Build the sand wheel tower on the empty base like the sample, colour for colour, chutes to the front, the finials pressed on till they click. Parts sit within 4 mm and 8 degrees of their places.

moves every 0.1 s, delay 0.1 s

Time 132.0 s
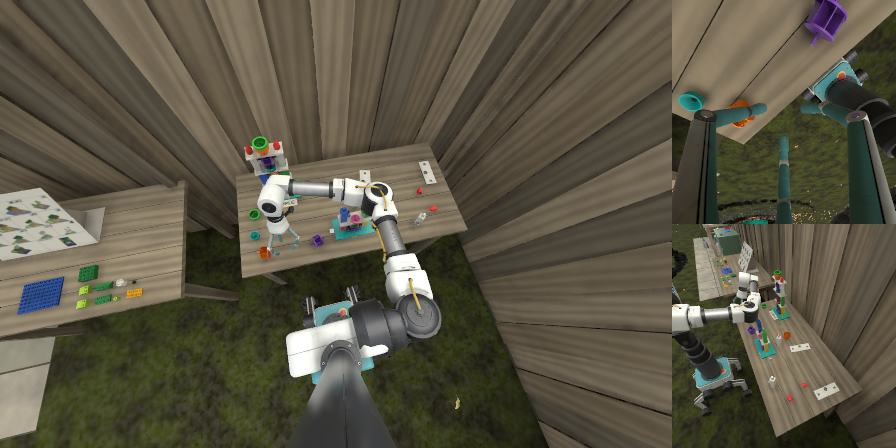C569 R440740315496596471546476414059t500464699i531518700m470517699e533676337

B543470530
B539474526
B529481520
B515491511
hold
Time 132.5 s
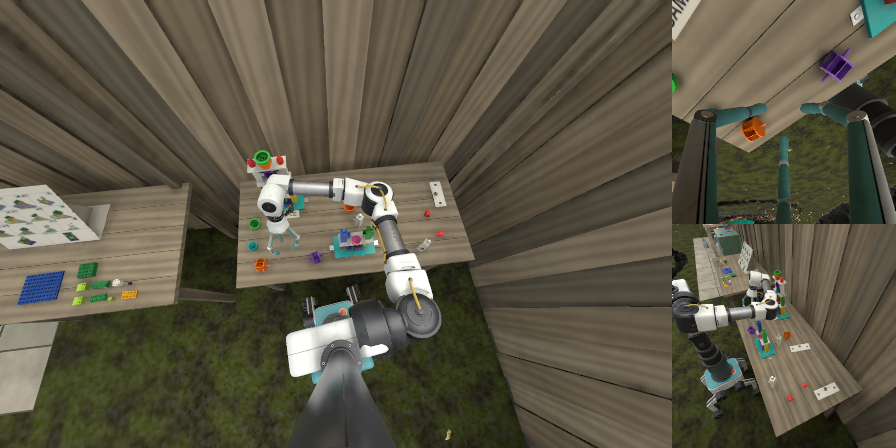C570 R437740313496595470546475415059t500464699i531518700m470517699e527676336

hold
hold
hold
hold
hold
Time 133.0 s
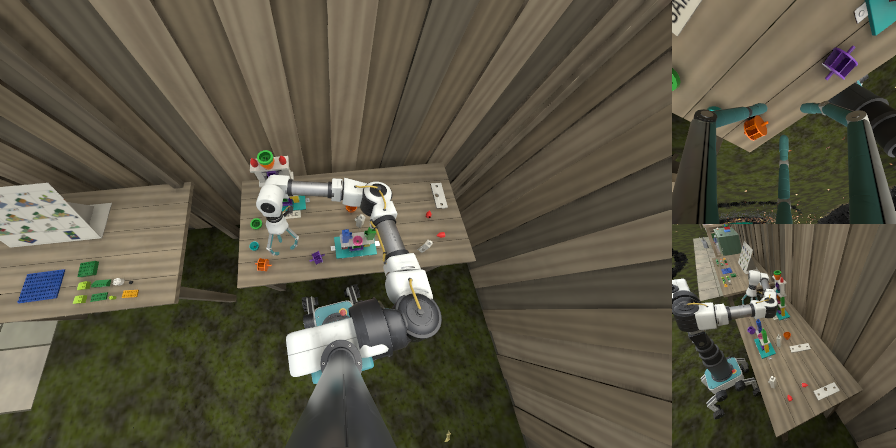C569 R439740314496596471546476414059t500464699i531518700m470517699e530676338

R501499499
hold
hold
hold
Re501489502
Re501474505
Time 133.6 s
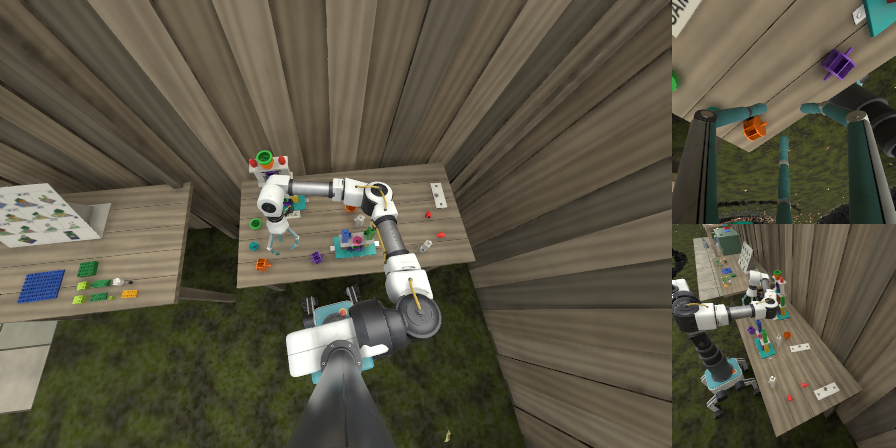C569 R439740314496596471546476414059t500464699i531518700m470517699e530676338

Re501460506
Re499453506
Re497451503
Re496451501
Re493451498
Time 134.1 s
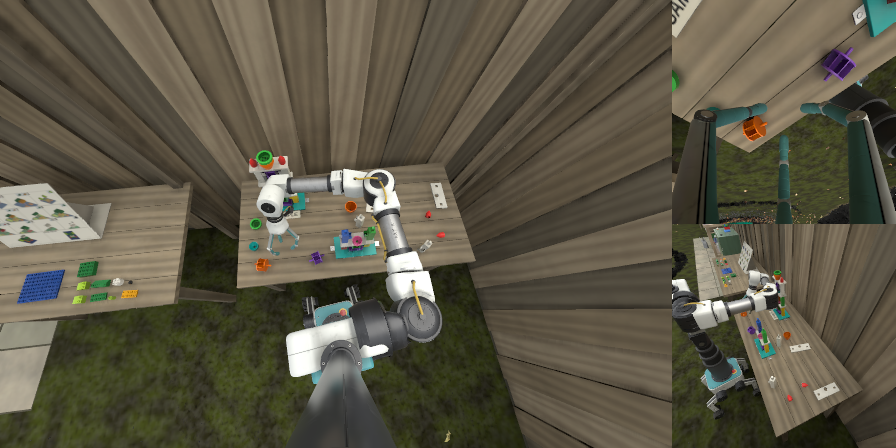C569 R438740314496596471546476414059t500464699i531518700m469517699e529657340

Re491452496
Re493464496
hold
hold
hold
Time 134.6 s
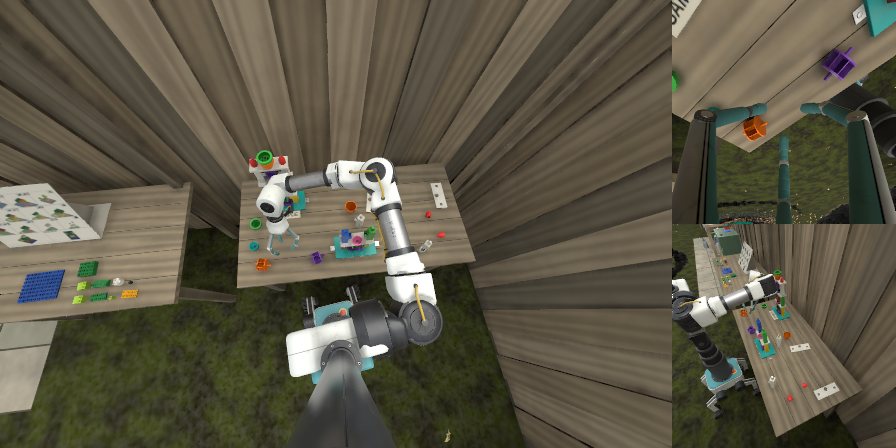C569 R439739314496596471546476414059t500464699i531518700m469517699e527643338

hold
R495499497500498501500
R489499494499496501500
R477500489498492503500
R465500483498487504500
R454501479497483506500
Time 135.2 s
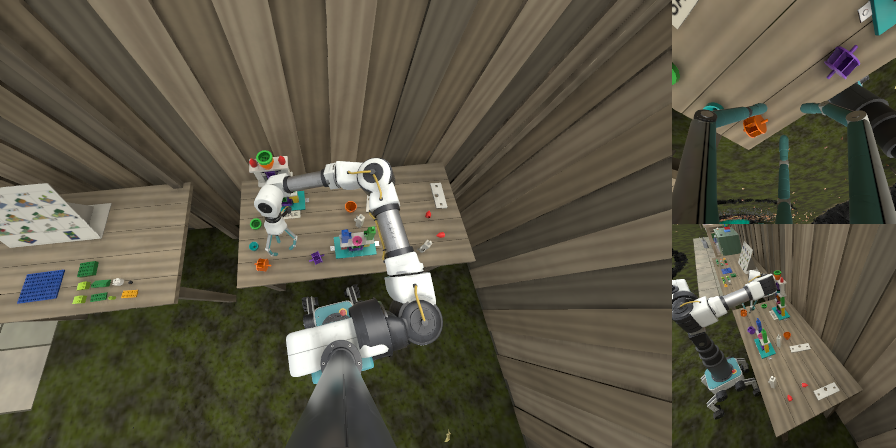C569 R434740312496595469551475417059t500464699i531518700m469517699e521646337

R447503475497480508500
R447510475496480508500
R450516477497481509500
R460523481497485507500
R471526486498489506500
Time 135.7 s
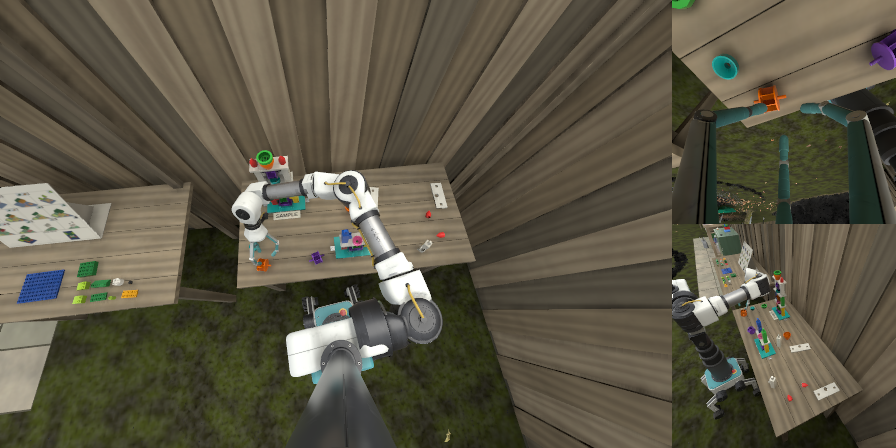C569 R416742303496593464571477434059t500464699i531518700m469517699e506654333

R483523491499493504500
R492518495
hold
hold
hold
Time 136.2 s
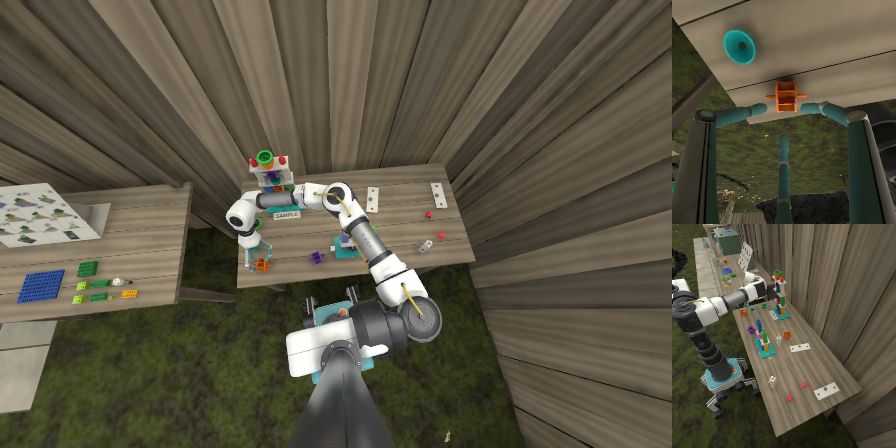C569 R409751300495592461579480442059t500464699i531518700m469517699e499663329

R500500500
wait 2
R501502499500499500500
R502506499500498500500
R503514499500497500500
R503519499500496500500t500502500i499499500m501500500
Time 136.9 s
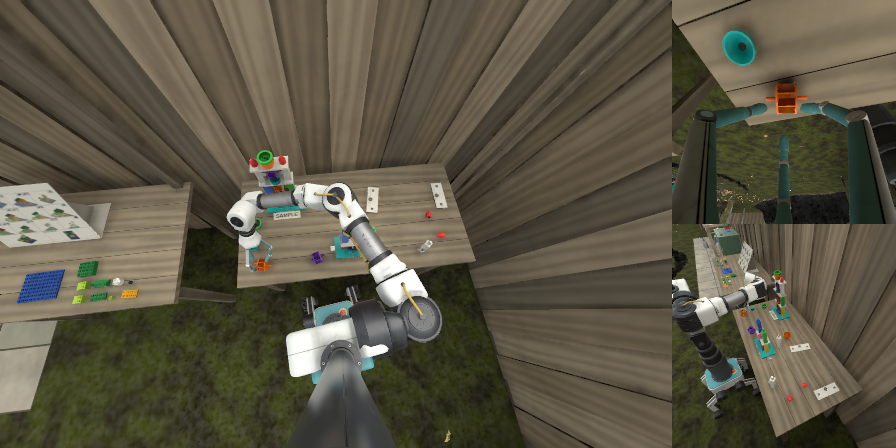C569 R409752300495592461580481443059t500464699i531518700m469517699e500663329

R503519498t500505499i494497499m506497499
R502514498t500502500i499499500m501500500
R500507499
R500503499
Ri501501500
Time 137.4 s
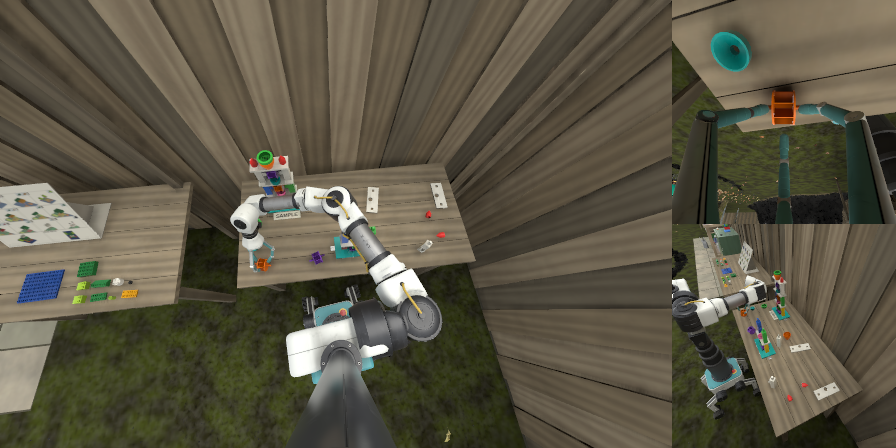C569 R410759300496592461582480446054t500466699i529516699m471517699e499668329

R500500499t500503500i497499500m502499500
Rt500508500i492496500m507496500
Rt500512500i490494500m510494500
Rt500502500i497498500m502498500
Rt500507498i490494497m509494497
